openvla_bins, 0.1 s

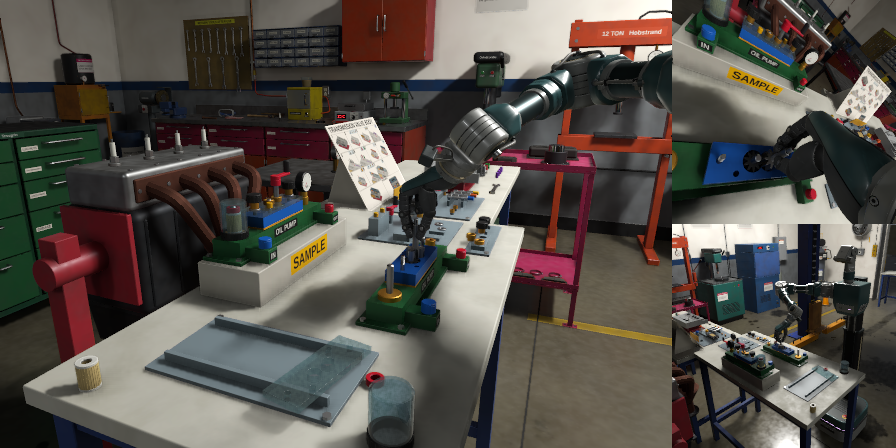R 152 15 931, -3 95 32, -62 -27 73, 3, tips 15 36 124, 24 53 125, 6 56 125, -10 42 57, -22 41 51. Base. Camera 392, -1 -96 -28

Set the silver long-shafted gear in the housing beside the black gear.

128 131 129 128 128 128 0 128 128 128 128 128 128 128 128 128 128 128 128 128 128 128 128 128 128
